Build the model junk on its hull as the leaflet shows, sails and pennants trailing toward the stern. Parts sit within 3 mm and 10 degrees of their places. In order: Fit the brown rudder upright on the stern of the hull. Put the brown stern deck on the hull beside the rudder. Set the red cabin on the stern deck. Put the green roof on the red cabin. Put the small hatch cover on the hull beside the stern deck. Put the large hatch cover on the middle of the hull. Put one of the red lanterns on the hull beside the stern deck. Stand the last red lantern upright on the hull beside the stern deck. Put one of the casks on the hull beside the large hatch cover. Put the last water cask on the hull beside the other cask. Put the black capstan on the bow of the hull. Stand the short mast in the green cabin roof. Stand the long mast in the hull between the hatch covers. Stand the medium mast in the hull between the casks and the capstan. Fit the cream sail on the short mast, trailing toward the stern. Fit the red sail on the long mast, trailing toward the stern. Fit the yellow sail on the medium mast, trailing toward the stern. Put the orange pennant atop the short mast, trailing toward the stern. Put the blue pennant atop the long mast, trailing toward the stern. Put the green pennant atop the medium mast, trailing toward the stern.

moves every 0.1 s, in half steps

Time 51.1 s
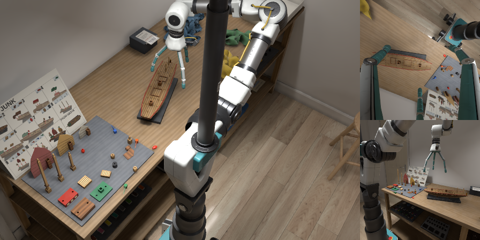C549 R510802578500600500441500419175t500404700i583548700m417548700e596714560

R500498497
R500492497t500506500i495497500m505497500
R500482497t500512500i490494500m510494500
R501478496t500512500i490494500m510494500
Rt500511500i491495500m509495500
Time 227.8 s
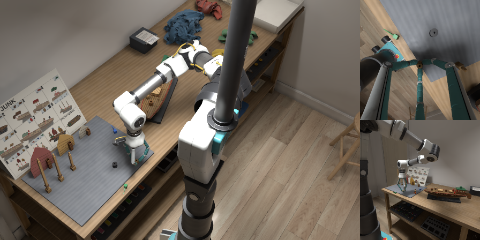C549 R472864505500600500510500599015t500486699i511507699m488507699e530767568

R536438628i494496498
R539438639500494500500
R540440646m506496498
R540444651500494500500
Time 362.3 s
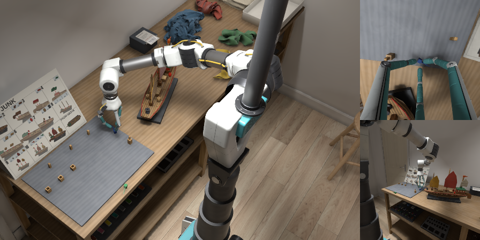C549 R443865551499600500448500585023t500482699i515509699m484509700e527765565

R501514498501502498500
R501530498503506497500
R501540498
R500538497
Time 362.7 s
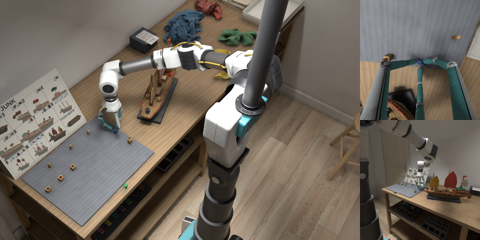C549 R443869551501600500449500586023t500482699i515509699m484509700e526767562

R500524497
hold
hold
Rt500502500i498499500m503498500
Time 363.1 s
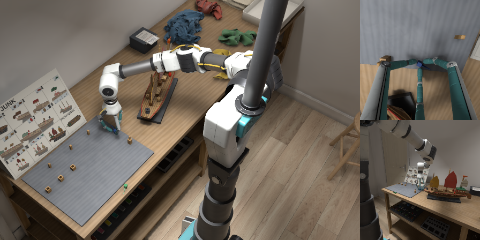C549 R443873551501600501450500587023t500482699i515509699m484509700e525768561

Rt500504500i496498500m505497500
Rt500504500i496498500
Rt500504500i496498500m505497500
Rt500504500i496497500m505497500
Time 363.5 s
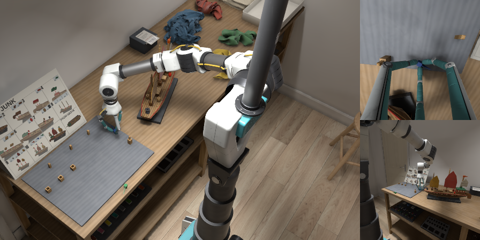C549 R443873551501600501450500586013t500487700i512507700m489506700e525768561

Rt500501500i497498499m503498499
Rt500505498i493496497m508496496
hold
Rm507496497
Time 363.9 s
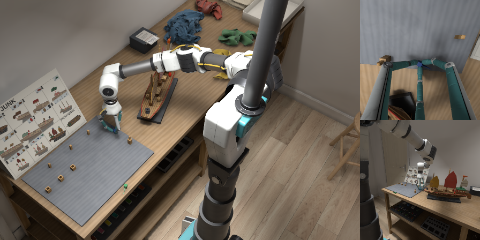C549 R443873551501600501450500586012t500487699i511506700m490506699e525768561

hold
Ri492496497
Rm506497498
hold
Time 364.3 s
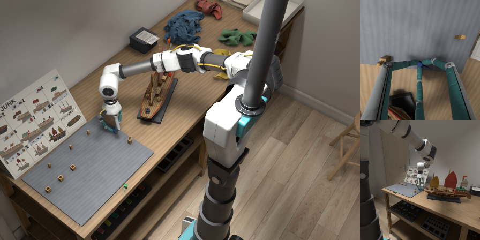C549 R443873551501600501450500586011t500488699i511506700m490504699e525768561

Rt500502499i495497498m505500499
hold
R501486498i494496498
R504462501
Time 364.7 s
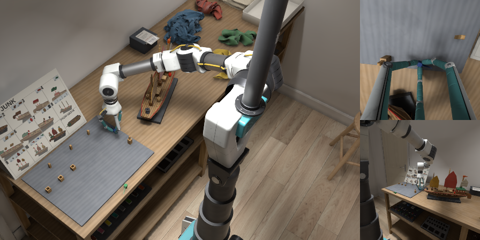C549 R443872551501600501450500586012t500488699i512506700m490505699e525768561

R512436513500504500500
R526414534500512500500
R542400550498520499500
R552394565497526500500
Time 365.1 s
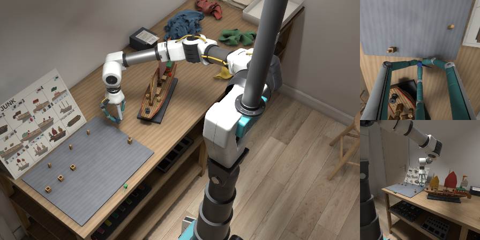C549 R446860556501600501455500589012t500487699i512506700m490506700e531762569

R559388573497528500500
R562384578497530500500i493497497m506499498
R565380581497530500500t500503499i492497497m507498498
R566380582497532497500t500504499
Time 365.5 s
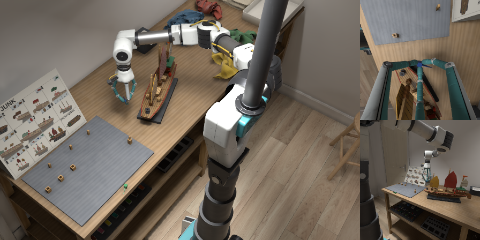C549 R458839571500600499473501596012t500488699i511506699m490506700e544753580

R569380585497532497500
R571382586497532497500
R571384589497532500500
R573388590497532500500
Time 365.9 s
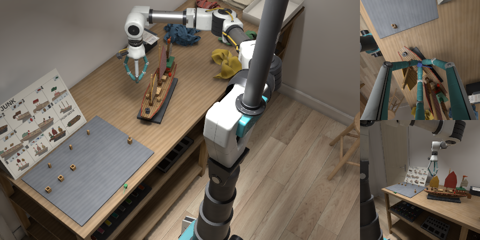C549 R470819586499600497491503600012t500488699i511506699m490506700e558744588

R576392593497532500500
R577394594497530497500
R576400593497530497500
R573404590497528497500
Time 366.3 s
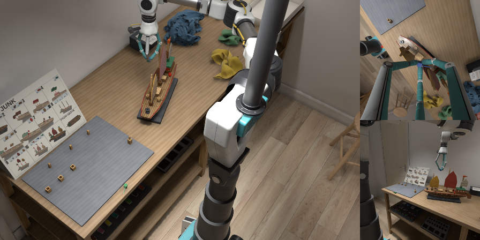C549 R482802603499600495509505599012t500488699i511506699m490506700e570736591

R568410586498528499500
R566416582498528499500
R555444567498524499500t500503499i492497497m507496497
R538486544
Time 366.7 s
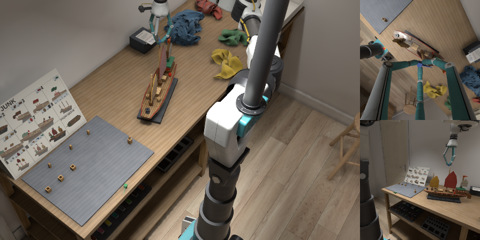C549 R493790616498600494525506597011t500488699i511506699m490506700e577730592

R521514521
R509518508501502498500
hold
hold
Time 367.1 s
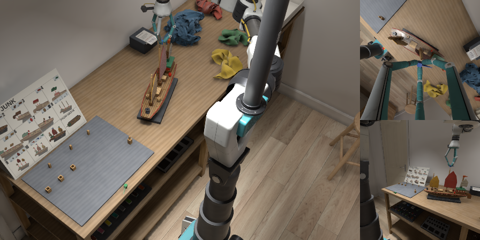C549 R495793619499600494526506596011t500488699i511506699m490505699e579731592

hold
hold
hold
hold
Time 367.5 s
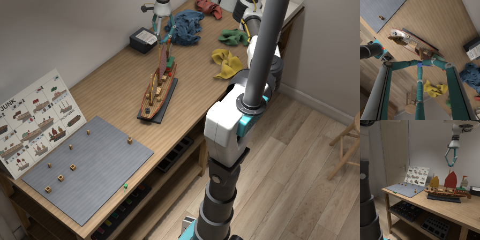C549 R495793619499600494526506596010t500487699i510507699m491505699e579731592

hold
Ri494495498m505499499
R500496494
hold
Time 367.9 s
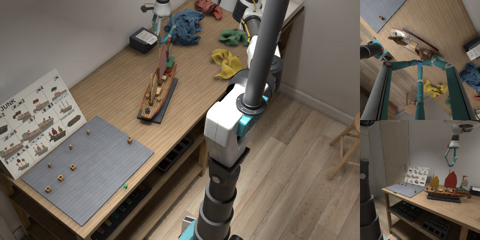C549 R495793619499600494526506596010t500487699i510507699m492505699e579731592

hold
hold
R498496496500502500500i494494497m504499498
R497498497500512500500
R496500499498522499500
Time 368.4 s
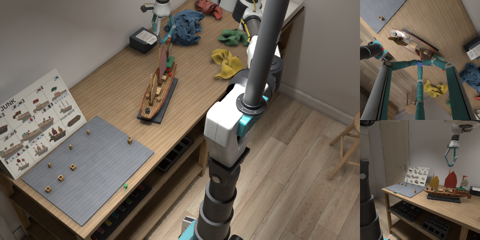C549 R494792618499600494528506596010t500487699i510506699m492505699e579731592

R496500502498530499500
R496500502498532499500
R496500502498534499500
R496500499498532499500
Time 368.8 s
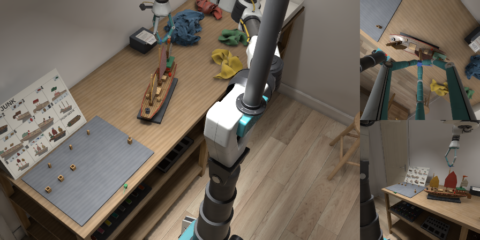C549 R493793619499600493545507589010t500487699i510506699m492505699e578731592

R496500499500522500500
Rt500504499i494494498m503499499
R500498497501504498500
hold
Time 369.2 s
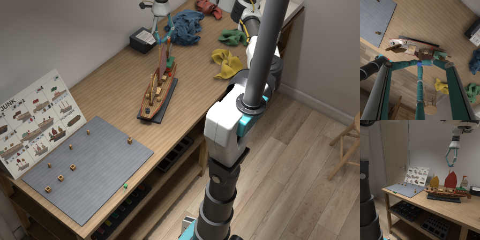C549 R493793620498600493553507584010t500487699i510506699m492505699e577732592

R501502496
R501506496
R501510496m502498499
R501512496
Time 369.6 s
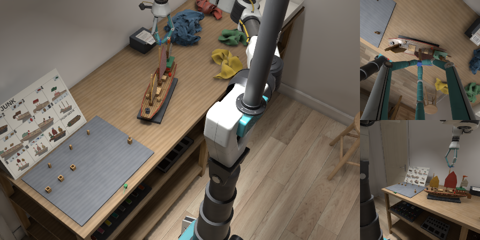C549 R493795620499600493553506584010t500487699i510506699m492505699e577732592

R500512494
R500512494
R501512496
R501512496
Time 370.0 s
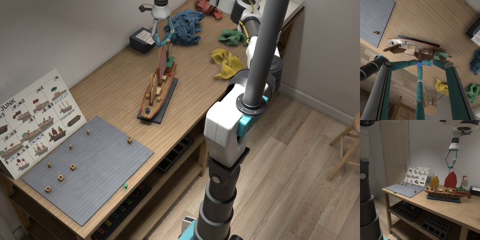C549 R493797619499600493553506584011t500487699i510506699m491505699e577733592

R501510496
R501510496
R501506496
hold
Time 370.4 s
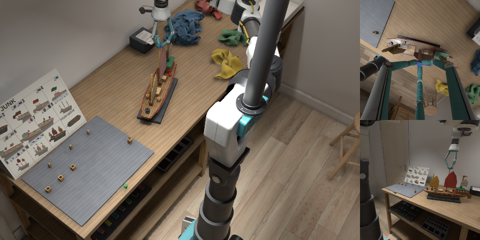C549 R493799619499600493553506584010t500487699i510506699m491505698e577734592

R501496496i495494497m501499500
hold
hold
R500498497
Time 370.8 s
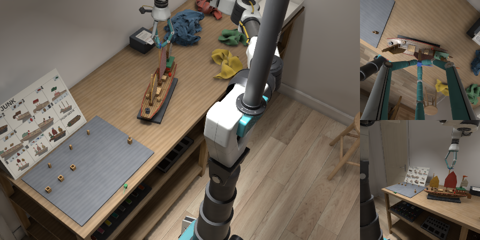C549 R493799619499600493553506584011t500487699i510506699m491505699e577734592

hold
hold
Rt500504499i496495499
Rt500501500i499498500m501500500
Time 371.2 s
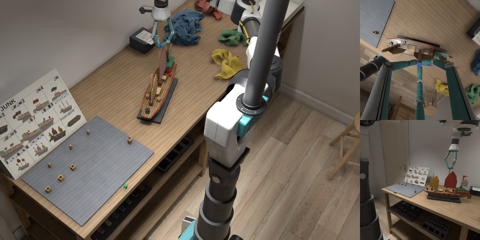C549 R493799619499600493553506584011t500487699i511506699m491505699e577734592

Rt500499500i501500500m499500500
Rt500499500i501501500m499501500
R501498496t500498500i501501500m498501500
Rt500498500i501501500m498501500
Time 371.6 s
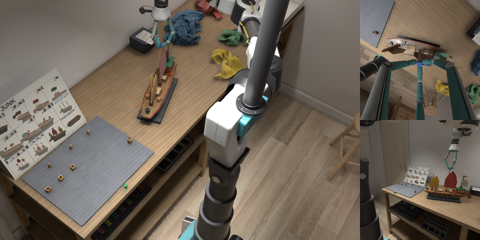C549 R493799619499600493553506584014t500485699i512507699m490505699e577734592

hold
Ri502501500m497502500
hold
hold
Ri501500500
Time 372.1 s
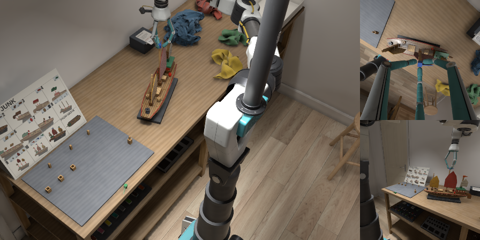C549 R493799619499600493553506584020t500483699i514508699m486508699e577734592

Rm499501500
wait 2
R501470496
R501448490500504500500
R502452462500518500500
